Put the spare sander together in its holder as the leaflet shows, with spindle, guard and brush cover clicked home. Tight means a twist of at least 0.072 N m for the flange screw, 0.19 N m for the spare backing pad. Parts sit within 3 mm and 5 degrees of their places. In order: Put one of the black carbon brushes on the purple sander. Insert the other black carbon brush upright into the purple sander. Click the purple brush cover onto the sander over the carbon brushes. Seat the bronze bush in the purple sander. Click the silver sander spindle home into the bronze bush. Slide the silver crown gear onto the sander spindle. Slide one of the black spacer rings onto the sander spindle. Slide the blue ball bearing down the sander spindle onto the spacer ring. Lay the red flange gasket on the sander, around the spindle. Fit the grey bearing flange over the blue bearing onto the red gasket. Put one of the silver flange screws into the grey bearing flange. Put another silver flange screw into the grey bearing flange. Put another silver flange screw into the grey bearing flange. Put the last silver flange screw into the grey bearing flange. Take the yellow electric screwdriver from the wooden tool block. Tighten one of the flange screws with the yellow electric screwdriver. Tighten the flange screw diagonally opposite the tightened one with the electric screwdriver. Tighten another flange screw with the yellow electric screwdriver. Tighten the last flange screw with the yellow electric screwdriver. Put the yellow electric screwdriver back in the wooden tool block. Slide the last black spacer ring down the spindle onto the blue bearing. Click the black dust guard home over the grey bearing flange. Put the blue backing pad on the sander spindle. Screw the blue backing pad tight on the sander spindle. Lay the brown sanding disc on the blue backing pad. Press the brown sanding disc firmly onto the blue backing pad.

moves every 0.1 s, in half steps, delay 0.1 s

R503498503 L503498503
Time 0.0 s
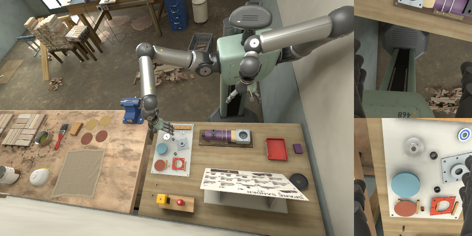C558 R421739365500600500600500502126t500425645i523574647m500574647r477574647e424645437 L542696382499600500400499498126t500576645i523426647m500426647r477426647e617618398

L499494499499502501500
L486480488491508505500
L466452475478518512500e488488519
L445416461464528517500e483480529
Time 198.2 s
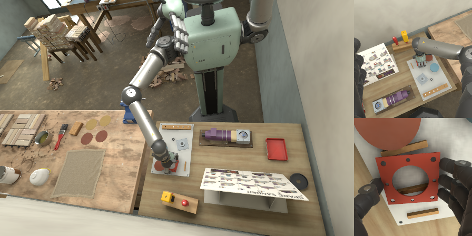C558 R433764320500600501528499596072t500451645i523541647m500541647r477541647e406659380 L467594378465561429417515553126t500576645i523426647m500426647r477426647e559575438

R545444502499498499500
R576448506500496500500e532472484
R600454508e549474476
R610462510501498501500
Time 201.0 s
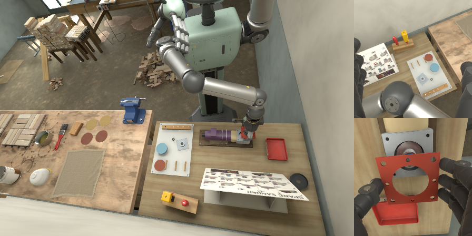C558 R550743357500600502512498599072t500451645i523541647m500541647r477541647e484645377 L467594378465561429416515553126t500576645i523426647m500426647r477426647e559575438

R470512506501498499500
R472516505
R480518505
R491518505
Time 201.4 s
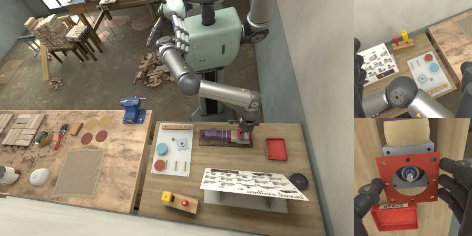C558 R546747358501600503511497599072t500451645i523541647m500541647r477541647e479646375 L467594378465561429417515553126t500576645i523426647m500426647r477426647e559575438

R500518503
R501516501
R500514503
hold
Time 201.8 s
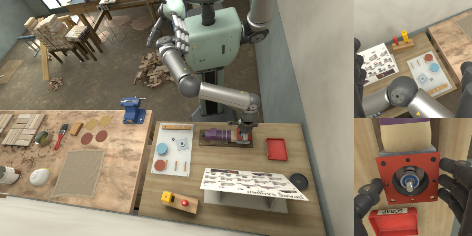C558 R545750358501600503511497599072t500451645i523541647m500541647r477541647e479649374 L467594378465561429416515553126t500576645i523426647m500426647r477426647e559575438

R499502501
hold
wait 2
R499500501
R499502501
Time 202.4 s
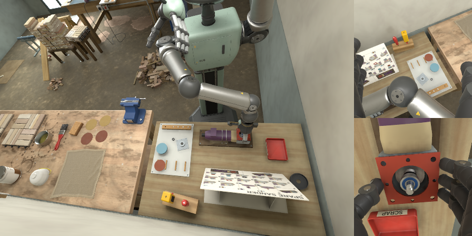C558 R545752358501600503511497599072t500451645i523541647m500541647r477541647e479650374 L467594378465561429416515553126t500576645i523426647m500426647r477426647e559575438

R499504501
R500504503
R500504503
R500504503
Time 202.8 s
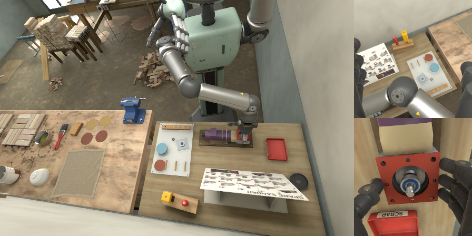C558 R545752358501600503511497599072t500451645i523541647m500541647r477541647e479650374 L467594378465561429416515553126t500576645i523426647m500426647r477426647e559575438

hold
R500502503
hold
hold
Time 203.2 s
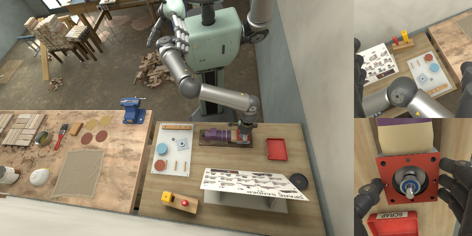C558 R545753358501600502511497599072t500451645i523541647m500541647r477541647e479651374 L467594378465561429416515553126t500576645i523426647m500426647r477426647e559575438

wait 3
R497500503
hold
hold
Rt500505501i500497500m500497500r500498500
Rt500502500i500499500m500499500r500499500
Rt500499500i500501500m500501500r500501500
hold
Rt500499500i500501500m500501500r500502500
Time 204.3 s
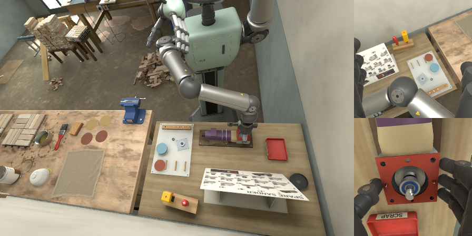C558 R545754358501600502511497599073t500450645i523541647m500541647r477541647e479651374 L467594378465561429416515553126t500576645i523426647m500426647r477426647e559575438

Rt500499500i500502500m500502500
Rt500497500i500504500m500504500r500504500
Rt500494500i500508500m500508500r500508500
Rt500495500i500508500m500508500r500508500
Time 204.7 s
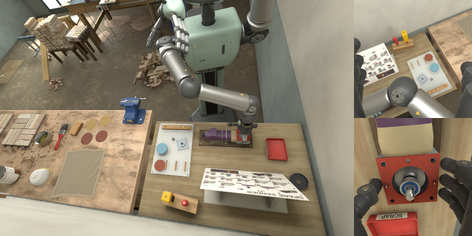C558 R545754358501600503511497599078t500448645i523544647m500544647r477544647e479651374 L467594378465561429416515553126t500576645i523426647m500426647r477426647e559575438

Rt500498500
Rt500501500
Rt500503500
R500494503t500502500
R500470503
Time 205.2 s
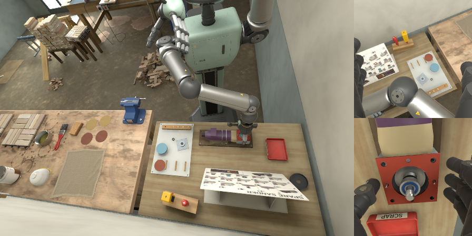C558 R545754358501600503511497599087t500446645i523551647m500551647r477551647e479651374 L467594378465561429416515553126t500576645i523426647m500426647r477426647e559575438

R499446501
R499434501
R500438503
R500462503
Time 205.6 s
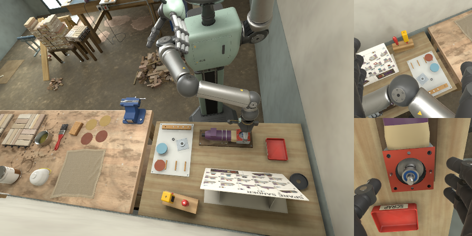C558 R545744358501600502511498599086t500447645i523551647m500551647r477551647e477646374 L467594378465561429417514553126t500576645i523426647m500426647r477426647e559575438

hold
hold
hold
hold
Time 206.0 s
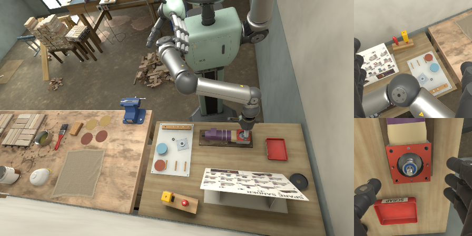C558 R545740358501600502511498599086t500447645i523551647m500551647r477551647e477643375 L467594378465561429416515553126t500576645i523426647m500426647r477426647e559575438

Rt500497501i500508500m500504500r500509500
Rt500489502i500521498m500511501r500521498
Rt500483502i500542489m500518501r500538491
Rt500484500i500541485m500519499r500538487
